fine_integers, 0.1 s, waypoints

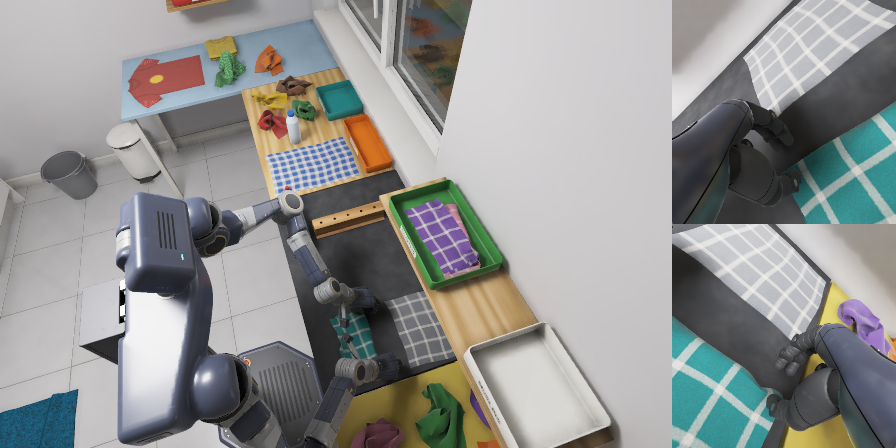R 468 -167 33, 1 1 -100, 100 5 1, 29, tips 15 27 124, 24 70 125, 6 72 125, -10 40 65, -22 39 59. L 477 37 33, 1 0 -100, -100 8 -1, 29, tips 15 -27 123, 23 -71 125, 6 -72 125, -10 -40 65, -22 -39 58. Base. Camera 294 -445 1338, 13 55 -82, 95 -30 -6
46761,-16711,3334,21651,22729,201,2915,1506,2692,12351,2368,7048,12495,646,7168,12461,-999,4004,6532,-2154,3923,5885,47696,3708,3267,-21280,23050,-157,2936,1517,-2723,12344,2350,-7139,12494,633,-7179,12475,-990,-4038,6527,-2153,-3940,5838,0,0,0

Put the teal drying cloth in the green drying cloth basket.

46789,-16703,1692,21520,22785,276,3448,1499,2181,12402,2365,7142,12540,648,7171,12444,-1007,4012,6637,-2138,3895,6007,47742,3747,1630,-21162,23092,-222,3432,1523,-2196,12422,2348,-7106,12579,633,-7165,12562,-995,-4047,6475,-2096,-3860,5914,-1,19,-2
